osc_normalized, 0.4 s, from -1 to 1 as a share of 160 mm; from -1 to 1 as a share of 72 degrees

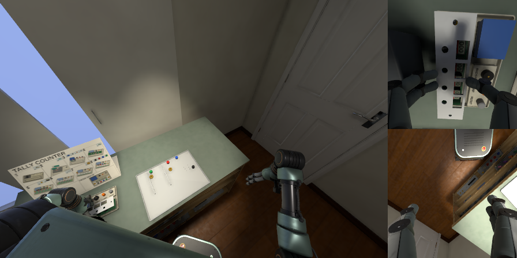R 452 -258 1014, 0 0 -100, 0 100 0, 126, tips 0 -75 146, 12 74 147, -12 74 147. L 166 605 835, -1 -1 -100, 75 66 -2, 47, tips 0 32 134, 12 -32 134, -12 -32 134. Base. Head 14 46. Camera 130 21 1664, 68 16 -72, 23 -97 0

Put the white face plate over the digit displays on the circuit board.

[0.000, 0.000, 0.000, 0.000, 0.000, 0.000, -1.00, 0.000, 0.000, 0.000, 0.000, 0.000, 0.000, 0.000, 0.000, 0.000, -0.013, 0.015, 0.000, 0.000, 0.000, 0.000, 0.50, 0.000, 0.000, 0.000, 0.000, 0.000, 0.000, 0.000, 0.000, 0.000, 0.000, 0.000, 0.000, 0.000, 0.000]
